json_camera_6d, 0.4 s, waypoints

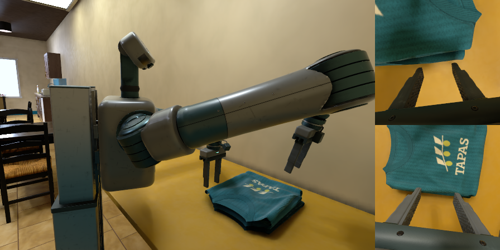R 398 157 765, -19 92 36, 75 -10 65, 70. L 112 266 945, -3 98 19, -75 10 -65, 62. Base. Camera 1293, 3 -98 -18
{"right": {"position": [0.398, 0.157, 0.765], "rotation": [-0.631, -0.391, 0.670, 0.753, -0.098, 0.651], "gripper": 0.070}, "left": {"position": [0.112, 0.266, 0.945], "rotation": [0.655, 0.161, -0.738, -0.755, 0.099, -0.648], "gripper": 0.062}, "base": [0.000, 0.000, 0.000]}

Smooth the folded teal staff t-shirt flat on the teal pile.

{"right": {"position": [0.399, 0.157, 0.765], "rotation": [-0.631, -0.391, 0.670, 0.753, -0.098, 0.651], "gripper": 0.069}, "left": {"position": [0.109, 0.265, 0.948], "rotation": [0.655, 0.163, -0.738, -0.755, 0.099, -0.649], "gripper": 0.065}, "base": [0.000, 0.000, 0.000]}
